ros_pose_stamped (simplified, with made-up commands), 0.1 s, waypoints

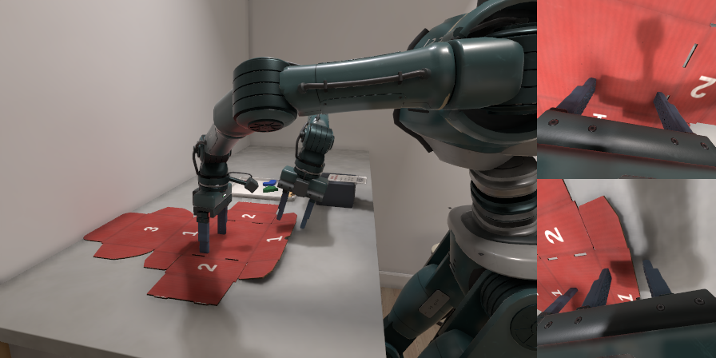R 376 -66 35, 27 2 -96, -96 -2 -27, 51. L 537 48 15, 4 0 -100, -1 100 0, 92. Base. Camera 223 740 362, 25 -93 -27, -97 -26 0
right_pose: {position: {x: 0.3759, y: -0.0655, z: 0.0351}, orientation: {x: -0.707, y: 0.694, z: -0.090, w: 0.099}}
right_gripper: {position: 0.0505}
left_pose: {position: {x: 0.5366, y: 0.0476, z: 0.0150}, orientation: {x: -0.005, y: 1.000, z: 0.000, w: 0.022}}
left_gripper: {position: 0.0917}
base: {forward: 0.0000, left: 0.0000, turn_left: 0.000}

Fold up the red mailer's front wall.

right_pose: {position: {x: 0.3776, y: -0.0656, z: 0.0338}, orientation: {x: -0.708, y: 0.694, z: -0.087, w: 0.095}}
left_pose: {position: {x: 0.5319, y: 0.0486, z: -0.0039}, orientation: {x: -0.001, y: 1.000, z: -0.002, w: 0.017}}
left_gripper: {position: 0.0920}
base: {forward: 0.0003, left: 0.0001, turn_left: 0.000}
